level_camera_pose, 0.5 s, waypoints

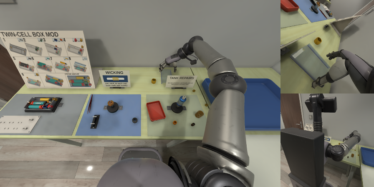R 182 419 484, -2 100 0, -100 -2 9, 81, tips 13 -8 104, 20 87 105, 5 87 105, -8 34 55. Base. Camera 457, 0 82 58, 100 0 0
R546605371498600500400498509081t500500500i500500500m500500500r500500500 B500500500

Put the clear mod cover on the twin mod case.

R544610365500600500400500508081i500499500
